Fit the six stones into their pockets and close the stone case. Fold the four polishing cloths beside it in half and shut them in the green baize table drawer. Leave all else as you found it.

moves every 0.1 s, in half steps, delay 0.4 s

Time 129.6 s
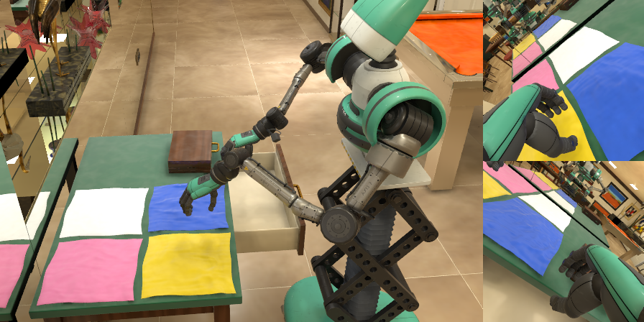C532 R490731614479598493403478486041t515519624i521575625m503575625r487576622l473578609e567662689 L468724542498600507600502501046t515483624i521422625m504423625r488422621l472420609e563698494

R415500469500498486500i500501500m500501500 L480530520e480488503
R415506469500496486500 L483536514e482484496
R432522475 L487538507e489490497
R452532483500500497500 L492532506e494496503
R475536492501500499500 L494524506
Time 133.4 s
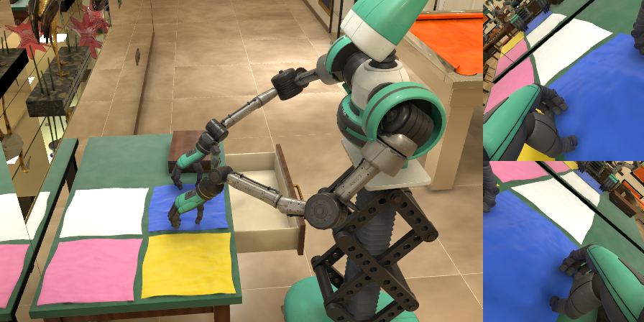C532 R454744602499600493402498482044t515518624i521577626m504577625r487577622l473578609e541676664 L458745551497600507600503502044t515483624i521423625m504424625r488422622l472421609e556696502

Rt501507500i500496500m500499500r500494500l500494500 Lt500495500i500503500m500501500r500507500l500506500
Rt501514498i500493499m500497499 Lt500499500i500502500m500501500r500502500l500502500
Rt502519496i500491498m500495499 Lt501494500i500502500m500501500r500505500l501505500
Rt502520496i500492498m500494499r500498500l500498500 Lt500498500m500502500r499500500l501500500
Ri500494499m500495500r500497500l500497500 Lt501495500i500503500m500501500r500504500l500504500
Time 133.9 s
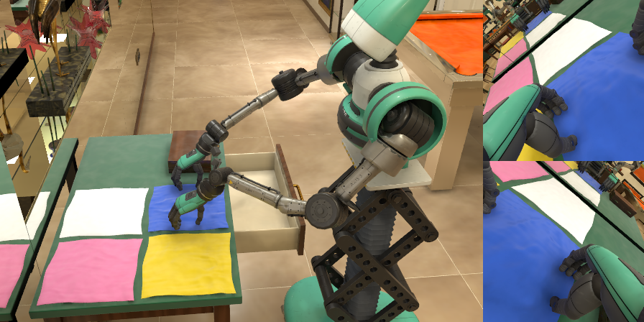C532 R454744601499600493402498482043t514517624i521576626m504576625r487576622l473578609e541677663 L458745551497600507600503501043t515482624i521424625m504425625r488424622l472422609e556696502

R500506500t499488503i500506501m500500501r500503500l500503500 Lt501498500i500501500m500501500r500498500l500499500
R501508501i500508502m500501502 Lt501493499i500503500m500501500r500503500l500504500
R500500500t499486503m500502502 L500500500500500500500t500497500i500499500r500498500l500498500
Rt499490502 Lt500496500r500498500
Rt499491501
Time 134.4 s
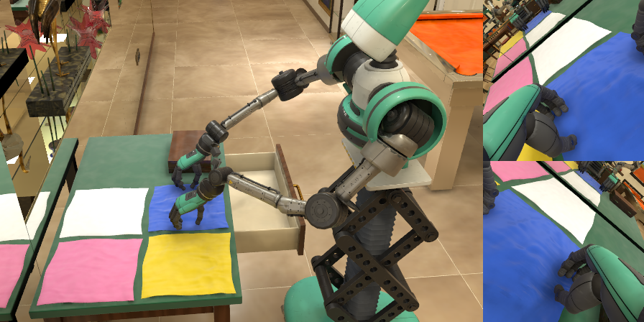C532 R453745601499600493402497482016t516537621i521565624m504572624r487570622l473572609e541677663 L458745551498600507600502501040t515482625i521427625m505426625r487429622l473426609e556696502

R500504500500500500500m499503501 Lt501500500
Rt499494501 Lt500499500
R501504501i500499500r500499500l500499500 Li500501500r500501500
L497502500
R501506501 L499506501
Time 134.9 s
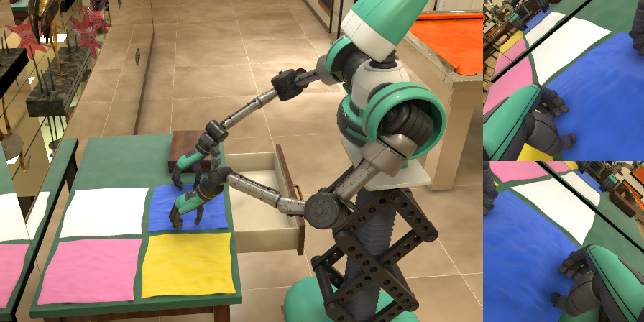C532 R453744601499600493402498482034t515523624i521573626m504571625r487573622l473575609e541677663 L458745551498600507600502501037t515479625i521427625m505427625r488427622l472425609e556696502

R501508501t500495500m500503500 Lt500498499
L500508500
R501510501m501502500
Rt500494501
R501510501 Lt501496500i500502500r500505500l500505500
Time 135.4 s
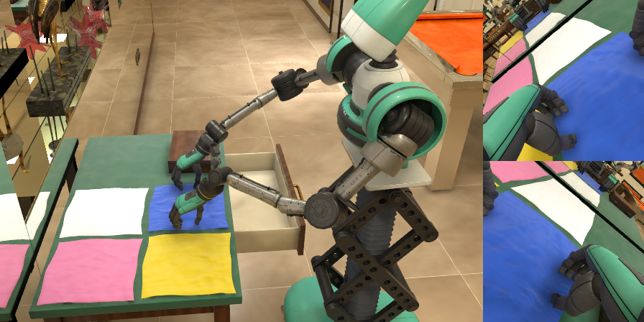C532 R453744601498600493402497482035t515522625i521572625m503572626r487573622l473575609e541677663 L458745551498600507600502501037t515480625i521428625m505427625r488428622l472425609e555695502

Lt501492499i500504499m500502499l500506500
Rm500500501 L499508501t501488498i500506499m500503499
Lt501489498r500502500
L497508500t501491499i500502500
R501512501m500499500 Lt501501501i500494501m499498501r500495500l500494500
R497502500 L497502500500500500500t501502501
Lt501502501
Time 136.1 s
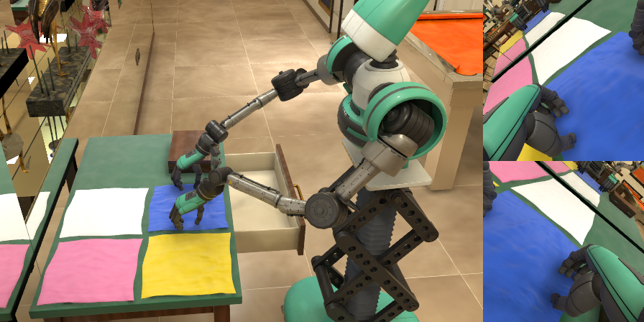C532 R453744601498600493402497482036t515522624i521572625m504574626r487573622l473575609e541677663 L458745551498600507600502501032t514478624i521433624m505429624r488432622l472431609e555695502

hold
hold
Rt500497500 Lt501501500
Rt500498500m500499500 Ll500501500
R501504501t500498500 L501506501t501501500i500501500
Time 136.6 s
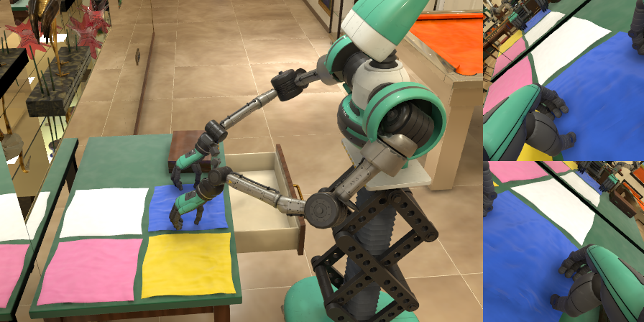C532 R452744601499600493402497482037t515520625i521572625m504572626r487573622l473575609e541677662 L458745551498600507600501501035t515478625i521428625m504429625r488428622l472425609e555695502

R501508501t500499500 L501508501
Rm500499499 Lt501500500m501500500
Ri500498500m500498499r500498500l500498500 Li500501500m500501500r500501500l500501500
R500508500t500502500r500495500l500495500 Lt501495500i500503500r500506500l500505500
Rt501513498i500493499m500497500r500494500l500494500 Lt501485497i500508498m500504499l500505500
Rt502523494i500489497m500494499r500495500 Lt502476493i500512497m500507498l501505500
Rt503529491i500487496m500492498r500497500l500497500 Lt503475493i500511497m500507498r500503500
